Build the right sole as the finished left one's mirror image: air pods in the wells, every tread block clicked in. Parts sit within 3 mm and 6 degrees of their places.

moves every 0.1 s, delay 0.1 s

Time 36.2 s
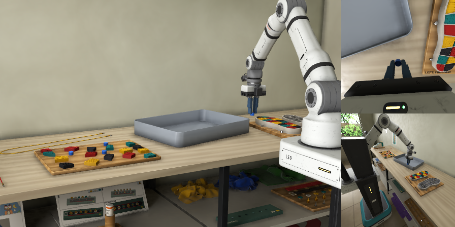C511 R598592750500600499589501545018e614477678

R554499519501501500500
R554499519
R554500519
R554501519500500499500
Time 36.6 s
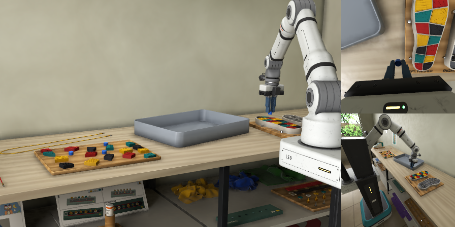C511 R621592758499600500590501545018e625479682

R554500519
R554500518
R554500519
R554502519
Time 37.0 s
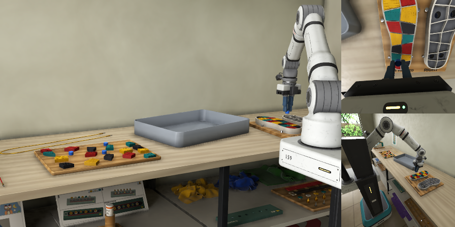C511 R643592765500600500590501545018e636484686

R553507519
R550513517
R541519514
R530522510
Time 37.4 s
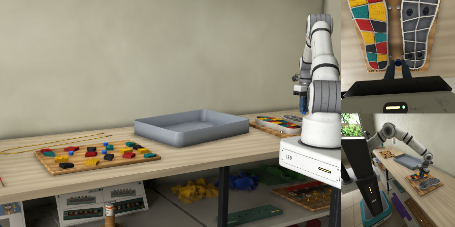C511 R665595772499600499590501545018e647493692

R517521506
R509518504
R503512501
R500508500
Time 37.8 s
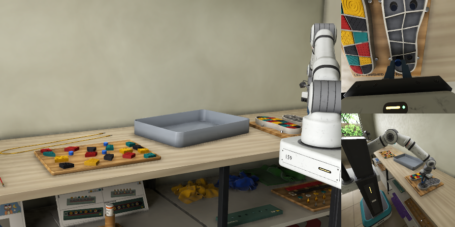C511 R674604775500600500590500545018e652502696

hold
R499501500
hold
hold
R500502499
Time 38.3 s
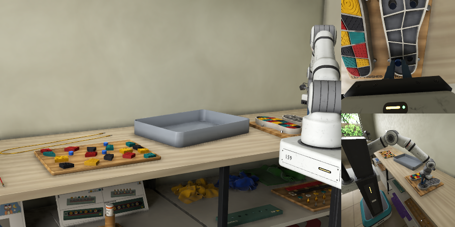C511 R674606775500600500590500544018e652502696

R500505498
R500507498
R500507499
R500507500
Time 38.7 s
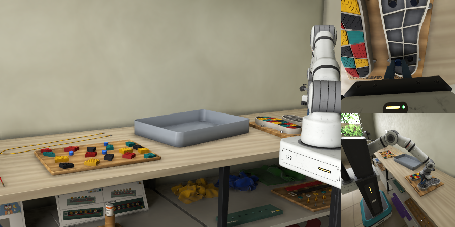C511 R674608775500600500590500544018e652503697

R500505500
R499503500
hold
hold
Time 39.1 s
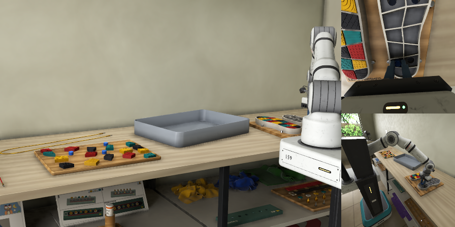C511 R674610775500600500590500544018e652504697

hold
R500500500500500500510
R500500500500500500507
hold
hold
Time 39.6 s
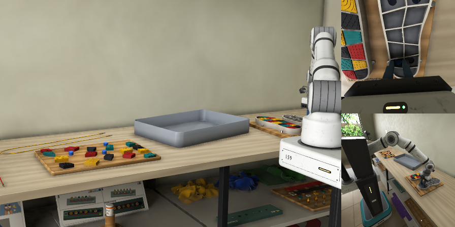C511 R674610775500600500590500544025e652504697

hold
hold
R499490499500500500506
R497480498
R490469496
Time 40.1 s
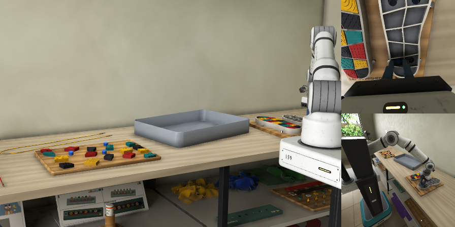C511 R674607775500600500590500544027e652503697

R482466492
R473469488
R467477485
R462486483
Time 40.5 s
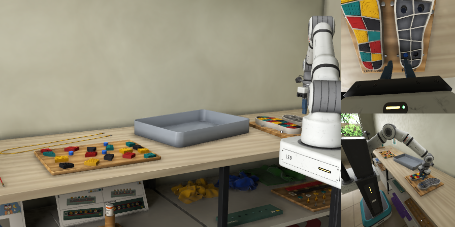C511 R665595771500600500590500544030e648493692

R463493483
R476497489
R491499496
hold
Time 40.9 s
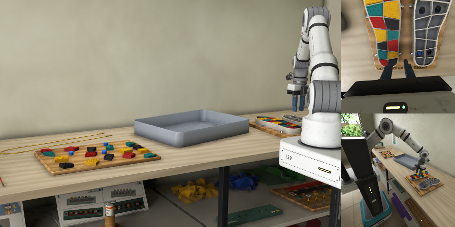C511 R653592766500600500590500545030e641486687

R500500500
B501500500
B508500500
B521500500
